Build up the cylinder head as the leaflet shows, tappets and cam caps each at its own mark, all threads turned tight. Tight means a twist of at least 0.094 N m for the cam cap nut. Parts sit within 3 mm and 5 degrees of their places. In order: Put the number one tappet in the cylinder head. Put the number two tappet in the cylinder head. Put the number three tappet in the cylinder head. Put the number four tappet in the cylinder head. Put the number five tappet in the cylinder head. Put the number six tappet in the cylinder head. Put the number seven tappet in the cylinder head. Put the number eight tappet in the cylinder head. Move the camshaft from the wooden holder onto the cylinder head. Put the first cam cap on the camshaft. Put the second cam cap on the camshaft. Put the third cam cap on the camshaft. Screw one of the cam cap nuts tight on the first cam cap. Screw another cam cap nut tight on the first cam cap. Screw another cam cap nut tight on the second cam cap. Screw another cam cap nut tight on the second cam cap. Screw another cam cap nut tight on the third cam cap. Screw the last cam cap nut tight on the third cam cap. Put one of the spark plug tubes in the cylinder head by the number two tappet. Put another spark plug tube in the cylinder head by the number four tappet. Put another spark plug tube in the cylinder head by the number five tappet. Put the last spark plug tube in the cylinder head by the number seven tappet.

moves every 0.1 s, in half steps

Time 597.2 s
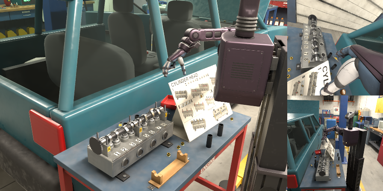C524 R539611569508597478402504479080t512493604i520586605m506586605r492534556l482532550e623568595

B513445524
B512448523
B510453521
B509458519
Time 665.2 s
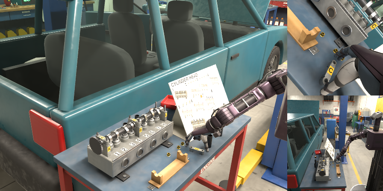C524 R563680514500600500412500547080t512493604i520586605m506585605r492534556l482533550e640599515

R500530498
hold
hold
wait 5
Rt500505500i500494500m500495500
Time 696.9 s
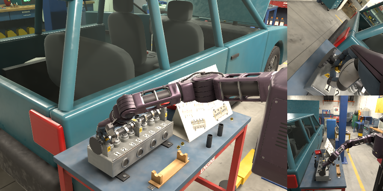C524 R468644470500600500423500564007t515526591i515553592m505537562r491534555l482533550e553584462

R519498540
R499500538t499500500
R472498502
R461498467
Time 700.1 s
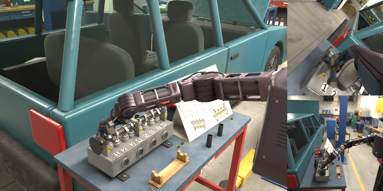C524 R468644473500600500424500565007t514525591i515553592m505537562r491534555l482533550e553584462

R502498496500462500500t500499500i500501500
R502498496500424500500
R504498498500404500500e524490526
R502498500500410500500
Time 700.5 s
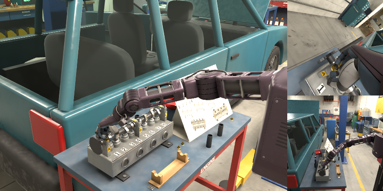C524 R469644473501600500403501525009t514525590i515554592m505537562r491534555l482533550e556584466

R498496500500430502500
R496498498500460502500
R498498496
hold
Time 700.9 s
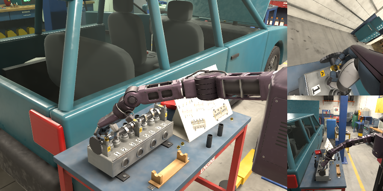C524 R468644473500600500400500500009t514524590i515554592m505537562r491534555l482533550e555584465

hold
R502498498500500500500
hold
Rt500505500i500495500
R500500498
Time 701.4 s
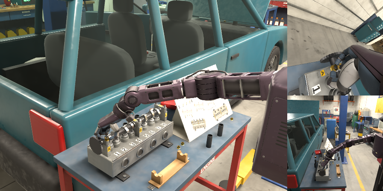C524 R468644473500600500400500500008t514525591i515554592m505537562r491534555l482533550e556584465

Ri500495500
Ri500500499
Rt501505497i502492496r500500499l501500499
Rt502514491i503484490m500500497r500500497l501500498
R500498498500512500500t503520485i505478484
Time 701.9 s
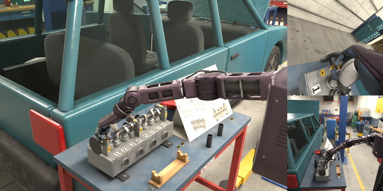C524 R468644473500600500400500500002t515529590i516551591m505537562r491534555l482533550e556584465

R502498498500536500500t503520486l501500498
R502498496500558500500t503522485i504478484m500500497r500500498l501500498
R502498498500568500500r500500498
R502500498500572500500m500500497r500500498l500500498e486490490
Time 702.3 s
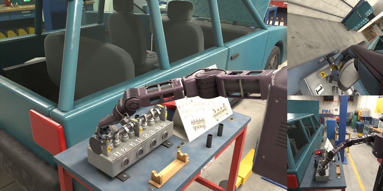C524 R468644473500600500405500530002t512529590i516551592m505537557r491534552l483533547e556582466

R502500500500574500500i505477483m500500497r500500498l500500498
R502500500500562500500
R504500500500536500500t508522484m500500498r500501498l500500498
R504500502500514500500
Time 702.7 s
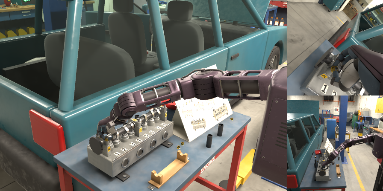C524 R468644472500600500422500562003t509528591i516550592m505537555r492534550l482533545e552582463

hold
Rt511523483m500501499r500501498l500501499
Rt509520488i503481487
R504500500t504508496i501492496r500500499
R500498498t500499500i500501500m500499501r500499501l500499501
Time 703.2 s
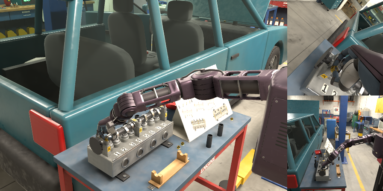C524 R468644472500600500423500564003t509528591i516550592m505538553r492535548l482534543e552582463

Rt499497500i499503500l500499501
R500494496t499494500i499506500r500500501
R506472496t502490501i499510500m500500503r500500503l500500501
R516446498t504494500i499507499m500500505r500499503l500501503
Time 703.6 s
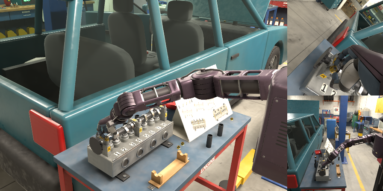C524 R468642473500600500424500565011t508523591i515556592m505537555r492535549l482533544e552581463

R550454507500508500500t505497499i499503499m500500505r500499503l501500503e547468551
R588482515500518500500t503501499m500500505r500499503e571480563
R614520522500522500500t502501500r500500502
R618540524498522500500m500500503r500500502l500500501
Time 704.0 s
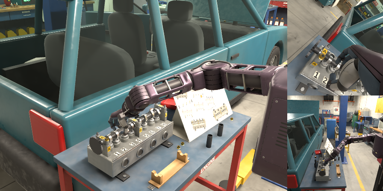C524 R479637475500600500428499570015t513520590i514559591m505536560r492533553l482533547e564577474

R616554524498522498500r500500502l500500501
R614554524498522498500l500500501
R612554530500522498500l500500501e582522527
R607554540500522500500l500500501e582518523
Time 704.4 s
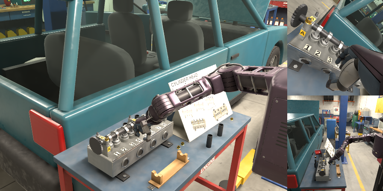C524 R504648481500600500441500580015t514521591i514559591m505536562r492533555l482533548e580583481

R601556552500522500500l500500502e578516517
R595556562500522500500e570518511
R587554571500522500500e564514507
R581554581500522498500e554516503
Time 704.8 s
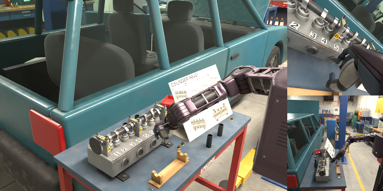C524 R520657491500600500451500587015t514521591i514559591m505536563r492533555l482533550e594586484

R575554587500522498500e544514501
R573552591500522500500e536514499
R571550591502522500500e528516496
R569550591502520500500e518516494
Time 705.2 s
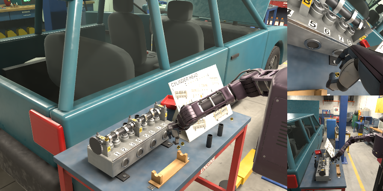C524 R536669510500600499466501594015t514521591i514559591m505536563r492533555l482533550e601588483

R555552575502516500500
R541550555500512500500
R522534526500508500500
R508514510
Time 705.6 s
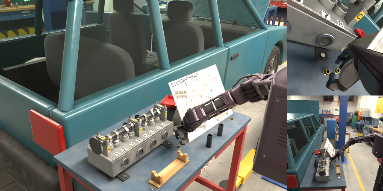C524 R544678522500600499475501597015t514521591i514559591m505536563r492533555l482533550e601592482

hold
hold
hold
R500512496502498500500
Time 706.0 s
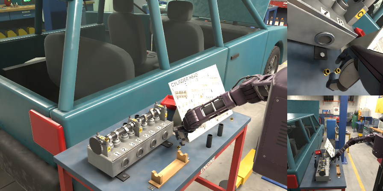C524 R544679523500600500475500597015t514521591i514559591m505536563r492533555l482533550e601593482

R500528494502496500500
R500540494
R500540496
R500526498
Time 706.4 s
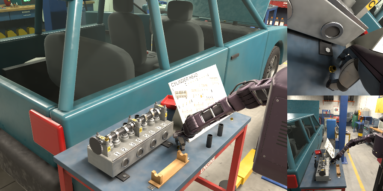C524 R545686522500600500473500596015t514521591i514559591m505536563r492533555l482533550e599597479

hold
hold
hold
Rt501505500i501495500
hold
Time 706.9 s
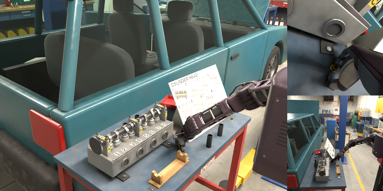C524 R545687522500600500473500596012t514523591i515556591m505536563r492533555l482533550e598598479

Ri500495500
Ri500495500
Rt500501500i500495500
Rt500497500i501495500
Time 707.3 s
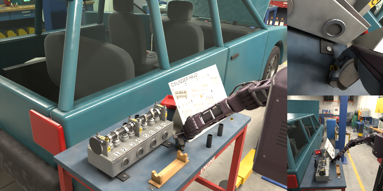C524 R545687522500600500473500596005t515526591i515550592m505536562r492533555l482533550e598598479

Ri501495500
Ri501495500
Ri500495500
Ri500499500
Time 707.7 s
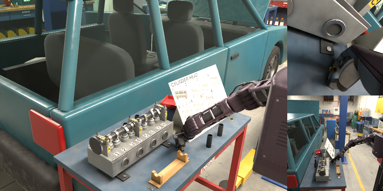C524 R545687522500600500473500596007t515522591i516546592m505536562r492533555l482533550e598598479

Rt500504499i500499499m500500499l500500499
Rt500505498i500498498m500500497r500500498l501500498
R500482498t500505498i500497498
R498452496i501496498m500500497r500500497l501500498
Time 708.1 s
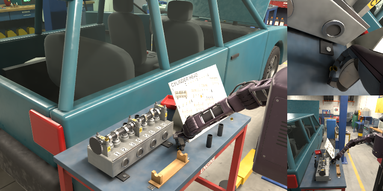C524 R544685522500600500473500596004t515525590i515547592m505536560r492533553l483533548e598598479

R492418490t500502499m500500497l500500498e532446529
R482396478r500500498l500500498e532436531
R467396459500488498500m500500498r500501498
R447408439500468498500
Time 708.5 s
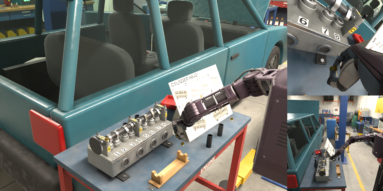C524 R540667517500600501469499595004t515526590i516547592m505537557r492534551l482533546e604587484

R431436423500450500500
R421462411500444500500m500501499r500501499l500501499
R418482407500446500500e466494499
R414490403498446500500e450496497
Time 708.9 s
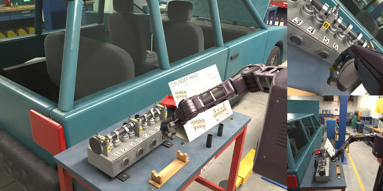C524 R526660501500600501438499579004t515526590i516547592m505537556r492535550l482534545e601584485

R414494403498446500500e444496495
R414496403500448500500e440500491
R414496403500448500500e434502487
R414496403500448500500e428502483
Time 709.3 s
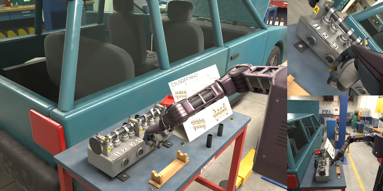C524 R509659483500600501415500553004t515526590i516547592m505537556r492535550l482534545e590584483

R414494405500448500500e426496481
R414494403500448500500e420494475
R421496413500454500500e426490473
R435496427500462500500
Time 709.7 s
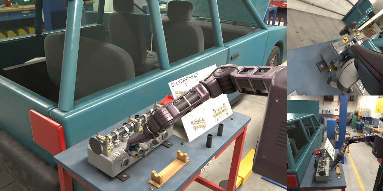C524 R494659466500600501403500523004t515526590i516547592m505537556r492535550l482534545e575583479

R457496449500474502500
R480496474500486502500
hold
hold
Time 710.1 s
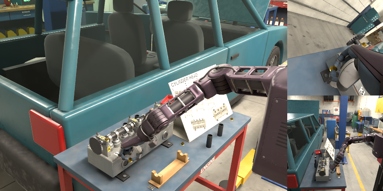C524 R490658461500600501401499514004t515526590i516547592m505537556r492535550l482534545e570582476

R500500498
hold
hold
R500498498
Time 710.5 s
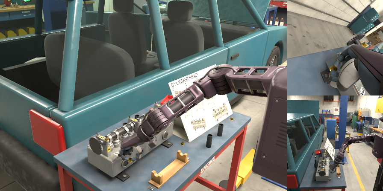C524 R490658461499600500401499514004t515526590i516547592m505537556r492535550l482534545e569582476

R502490498e500488500
R502474498e500472500
R500456498e498456500
R500444496e500448502
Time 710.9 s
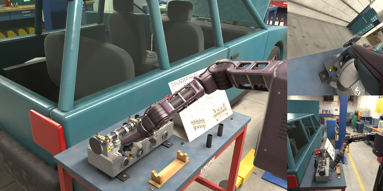C524 R490653461499600501401499514004t515526590i516547592m505537556r492535550l482534545e569578476

R500438496e502444504
R500444498e502450502
R500450498e500452500
R500452498i501494497e500452500
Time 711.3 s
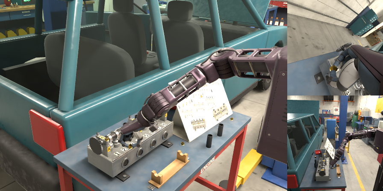C524 R490642461499600501401499514004t515526590i516547592m505537556r492535550l482534545e570568476

R500454496e498454500
R500460496e498460498
R500474496e498470496
hold
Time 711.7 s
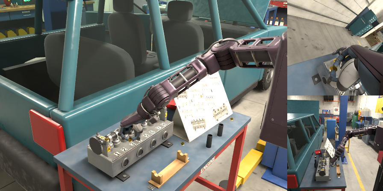C524 R490636461499600500401499514004t515525590i516547592m505537556r492535550l482534545e569560476

hold
hold
hold
hold
B501499500
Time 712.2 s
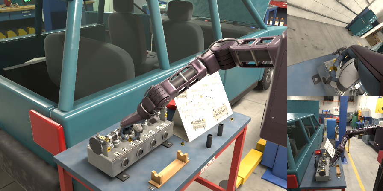C524 R490636461499600500401499514004t515525590i516547592m505537556r492535550l482534545e569560476

B507495500
B518489500
B532481500
B543474500
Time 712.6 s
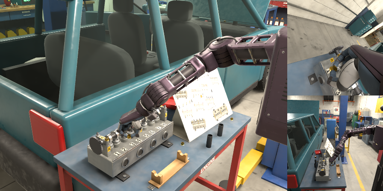C524 R488635467499600501401499514004t515525590i516547592m505537556r492535550l482534545e567560483

B550469500
B552468500
B549469500
B541474500
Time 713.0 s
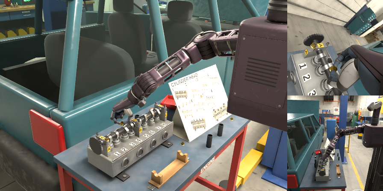C524 R479637492500600500401500514004t515525590i516547592m505537556r492535550l482534545e559560507

B531481501
B518489501
hold
hold
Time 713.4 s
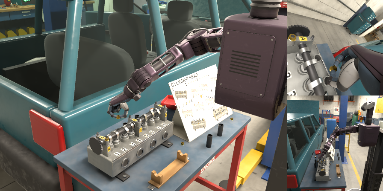C524 R476636502500600500401500514004t515525590i516547592m505537556r492535550l482534545e556560517

hold
hold
hold
R498502504
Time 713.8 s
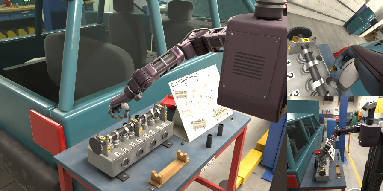C524 R477636501499600500401499514004t515525590i516547592m505537556r492535550l482534545e556560516

hold
hold
hold
R486498482500492500500
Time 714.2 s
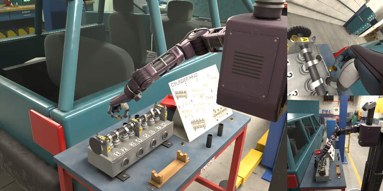C524 R476636501499600500401499514004t515525590i516547592m505537556r492535550l482534545e556560516

R469500465500482500500
R451500445500470500500
R441498433500464498500
R437496429500462498500
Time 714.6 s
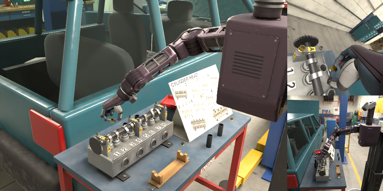C524 R469636493500600500400500498004t515525590i516547592m505537556r492535550l482534545e547558511

R437498429500462500500e437502445
R451508443500470502500
R467518459500480502500
R484516480500490500500
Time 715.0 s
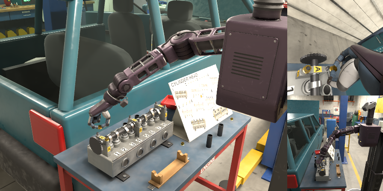C524 R459638482500600500402500478004t515525590i516547592m505537556r492535550l482534545e538560501

hold
hold
R502500498
hold
hold
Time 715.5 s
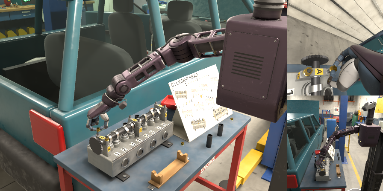C524 R458639481500600500403500476004t515525590i516547592m505537556r492535550l482534545e537562500

R498500500500500506500
R494502500500500510500
R496504500
R498504500500500504500
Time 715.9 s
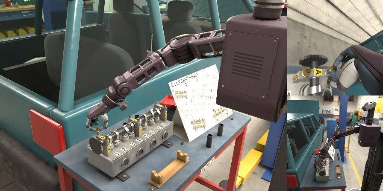C524 R457640481496600500403496476004t515525590i516547592m505537556r492535550l482534545e538563500

R500506498
R500510498
R500512496
R500512498
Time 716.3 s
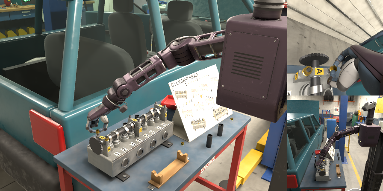C524 R457642481495600499403495476004t515525590i516547592m505537556r492535550l482534545e538564499

R500512498
R500512498502502500500
R502508498502516500500
R502504498500530500500e502504500
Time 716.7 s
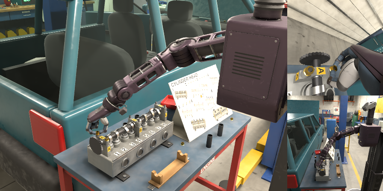C524 R457643481495600500402495482004t515525590i516547592m505537556r492535550l482534545e537565498

R502504498500540500500
R502504498500542500500
R502502500500542500500
R502502500500542500500
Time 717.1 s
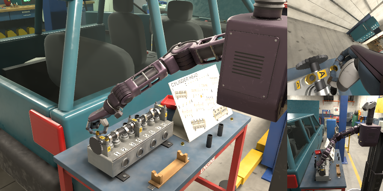C524 R458643482496600501400496508004t515526590i516547592m505537556r492535550l482534545e539569498

R500502500500530500500
hold
hold
hold
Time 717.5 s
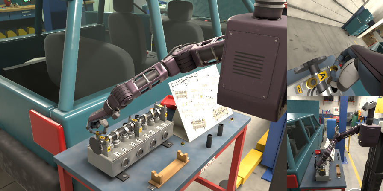C524 R458643482496600501402496517004t515526590i516546592m505537556r492535550l482534545e540571498

R502500498500500496500t500501500i500497498
R504498494498500492500t499500500i500499500
R494498486498500492500t500498500i500502500
R488498476t500496500i500503500
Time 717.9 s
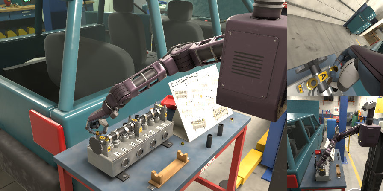C524 R457643481500600500402500518006t514524591i516548592m505537556r492535550l482534545e539570497

R500498474
R520498486
R528500516t500502500i499504500m500500502r500500502l500500501
R521500542t500504500m500499504
